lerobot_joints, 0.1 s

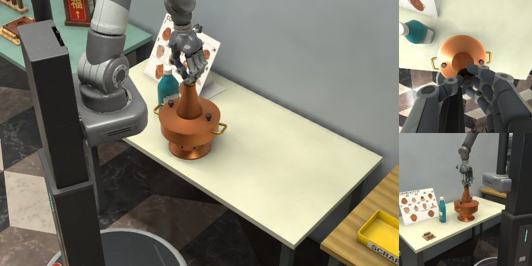R joints -34 18 1 130 -21 37 94, 403 200 328, 6 -8 -99, 50 -86 10, 13, tips 0 -16 175, 30 11 177, 0 21 179, -30 12 177. Torso joints 852. Base. Camera -274 -1460 1546, 31 71 -64, 92 -40 0
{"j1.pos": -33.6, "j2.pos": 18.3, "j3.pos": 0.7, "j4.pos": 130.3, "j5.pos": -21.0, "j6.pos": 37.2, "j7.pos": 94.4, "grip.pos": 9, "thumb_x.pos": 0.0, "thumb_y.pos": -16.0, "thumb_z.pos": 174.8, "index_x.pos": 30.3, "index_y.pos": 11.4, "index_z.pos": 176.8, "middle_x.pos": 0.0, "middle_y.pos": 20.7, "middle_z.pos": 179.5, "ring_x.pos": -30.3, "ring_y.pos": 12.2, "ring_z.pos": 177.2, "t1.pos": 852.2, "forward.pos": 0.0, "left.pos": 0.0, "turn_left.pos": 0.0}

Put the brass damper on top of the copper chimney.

{"j1.pos": -33.5, "j2.pos": 18.5, "j3.pos": 0.7, "j4.pos": 130.0, "j5.pos": -21.1, "j6.pos": 37.6, "j7.pos": 94.2, "grip.pos": 0, "thumb_x.pos": 0.0, "thumb_y.pos": -12.0, "thumb_z.pos": 173.6, "index_x.pos": 30.3, "index_y.pos": 10.2, "index_z.pos": 176.4, "middle_x.pos": 0.0, "middle_y.pos": 11.7, "middle_z.pos": 176.8, "ring_x.pos": -30.3, "ring_y.pos": 12.1, "ring_z.pos": 177.3, "t1.pos": 851.5, "forward.pos": -0.1, "left.pos": 0.0, "turn_left.pos": 0.0}
